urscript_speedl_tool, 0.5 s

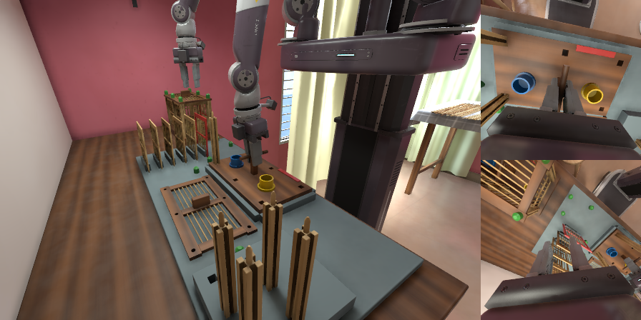R -186 90 871, 0 100 0, 97 0 -25, 34. L 32 265 563, 12 99 6, 50 -1 -86, 15. Base. Camera 1137, -1 43 90, 100 3 0

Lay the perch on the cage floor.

speedl(in_tool([0.000, 0.000, 0.000, 0.00, 0.00, 0.00]), a=5) # right
rq_move(162) # right
speedl(in_tool([0.001, 0.000, 0.000, 0.01, 0.00, 0.00]), a=5) # left
rq_move(168) # left
set_base([0.000, 0.000, 0.000])
